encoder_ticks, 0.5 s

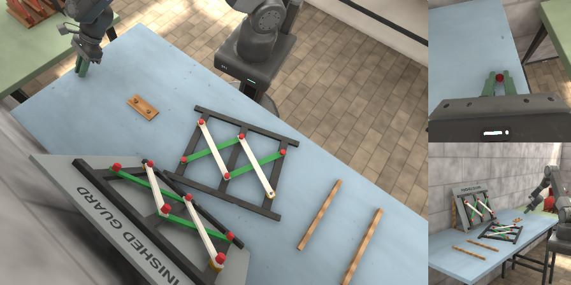R joints 48 54 73 51 26 107, 535 -480 868, 63 -19 -75, -28 -96 1, 16. Torso joints 456. Camera 794 208 1564, -37 -17 -91, -52 85 5
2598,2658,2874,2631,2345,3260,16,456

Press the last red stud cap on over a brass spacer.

2551,2556,2965,2632,2395,3215,0,456
